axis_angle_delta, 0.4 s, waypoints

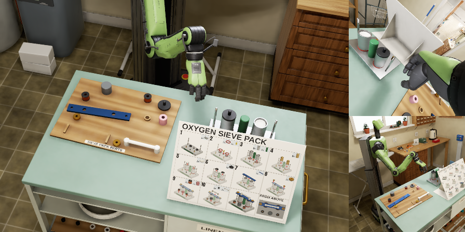R 582 -296 168, 4 0 -100, 86 -50 3, 22, tips 15 28 124, 24 66 125, 6 65 125, -10 40 66. Base. Camera 1471 -1108 1500, -50 39 -78, 58 81 4

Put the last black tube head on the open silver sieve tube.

position: -12.2 -6.1 -8.2; rotation: 0.03 0.07 -1.00 25.1; gripper: 2.2; thumb: 0.0 0.0 0.0; middle: 0.0 0.0 0.0; ring: 0.0 0.0 0.0
base: 0.0 0.0 0.0
